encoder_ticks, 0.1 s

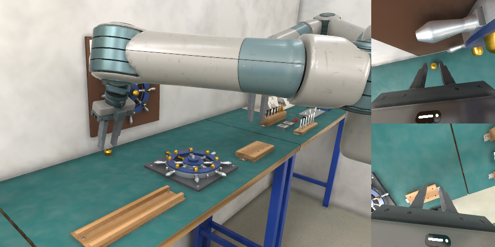R joints 111 40 -114 123 -82 73 -73, 498 -181 891, 0 0 -100, -47 -88 0, 40. L joints 94 40 -108 82 81 -60 45, 780 303 821, 34 -1 -94, -2 -100 0, 38. Torso joints 618. Base. Camera -37 809 1186, 65 -71 -29, -73 -68 4
3309,2506,756,3453,1116,2881,1212,40,3122,2504,818,2977,2973,1363,2555,38,618,0,0,2048

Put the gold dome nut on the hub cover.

3309,2506,756,3453,1116,2881,1212,40,3122,2504,817,2977,2972,1363,2559,38,618,0,0,2048
